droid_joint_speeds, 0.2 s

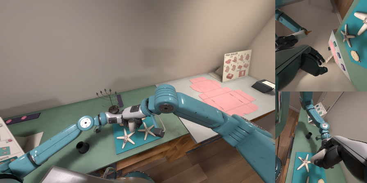R joints 63 16 -69 119 64 -75 10, 313 75 247, -5 3 -100, 12 99 2, 21, tips 15 27 124, 21 63 126, 4 62 124. L joints -1 42 -24 119 94 -23 -126, 428 124 176, 87 -31 -38, 24 95 -21, 18, tips 15 -30 125, 21 -63 125, 4 -63 125. Torso joints 367. Base. Head 10 44. Camera 129 14 647, 71 13 -70, 18 -98 0

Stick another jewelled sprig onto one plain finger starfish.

[-0.34, -0.05, -0.23, -0.28, -0.73, 0.24, 0.34, 0.94, 0.000, 0.000, 0.000, 0.000, 0.000, 0.000, 0.000, 0.000, 0.000, -0.49, -0.30, 0.67, 0.02, 0.39, 0.30, -1.35, 0.81, 0.000, 0.000, 0.000, 0.000, 0.000, 0.000, 0.000, 0.000, 0.000, 0.000, 0.000, 0.000, 0.00, 0.00, 0.00]
